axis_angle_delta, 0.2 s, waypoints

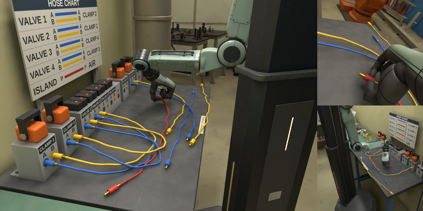R 368 228 19, 19 5 -98, 24 -97 0, 0, tips 21 42 126, 25 69 129, 8 53 76, -13 50 68. Base. Camera -693 542 462, 89 -25 -39, -28 -96 0

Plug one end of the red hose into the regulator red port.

position: 3.0 -1.9 2.9; rotation: 0.26 -0.83 -0.49 4.1; thumb: 0.4 1.2 -0.5; index: 0.2 -1.3 -0.7; middle: 0.0 0.1 -0.2; ring: 0.0 0.1 -0.2
base: 0.0 0.0 0.0
